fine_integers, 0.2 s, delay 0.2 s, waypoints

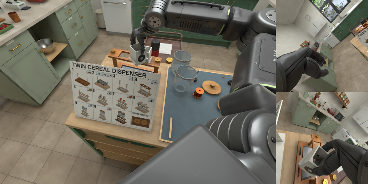R 555 -320 295, 0 0 -100, 100 1 0, 54, tips 13 6 105, 20 72 105, 5 72 105, -8 36 47, -18 35 42. L 573 330 455, 36 -11 -93, -79 50 -36, 16, tips 13 -25 105, 20 -53 105, 5 -54 106, -8 -34 55, -18 -33 50. Base. Head -33 52. Camera 118 -40 633, 52 -33 -79, -54 -84 0
55477,-31969,29491,22095,22326,-68,5414,1297,570,10462,2006,7246,10541,495,7243,10517,-819,3617,4658,-1820,3504,4244,57266,33001,45481,-14023,24826,-4008,1623,1291,-2466,10462,1975,-5319,10532,531,-5380,10558,-792,-3403,5534,-1770,-3304,5015,0,0,0,-5674,9078

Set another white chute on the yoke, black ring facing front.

59688,-33166,32804,24169,20189,-288,3989,1494,3675,9865,1894,5691,10348,522,5594,10213,-835,3549,4709,-1776,3505,4289,57207,33021,45503,-14020,24824,-4012,1666,1294,-2448,10462,2022,-5287,10530,522,-5347,10555,-793,-3402,5540,-1728,-3214,4917,-22,-29,-1,-5674,9068
